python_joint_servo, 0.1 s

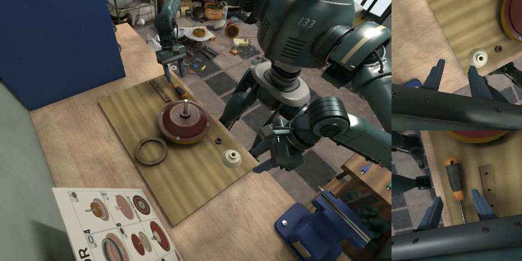R joints 72 68 -81 116 -85 71 -45, 393 -228 77, 0 35 -94, 100 1 0, 54. L joints 64 66 -49 117 -95 90 7, 444 270 187, 26 -21 -94, -63 -78 0, 44. Torso joints 439. Base. Camera 750 355 667, -38 -43 -82, -82 57 8
right.servo_j([1.258, 1.187, -1.413, 2.027, -1.484, 1.247, -0.794])
right.gripper.move(0.054)
left.servo_j([1.113, 1.149, -0.854, 2.040, -1.653, 1.579, 0.128])
left.gripper.move(0.044)
torso.move(0.439)
base.move(0.000, 0.000, 0.000)

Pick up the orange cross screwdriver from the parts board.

right.servo_j([1.237, 1.178, -1.422, 2.017, -1.505, 1.225, -0.798])
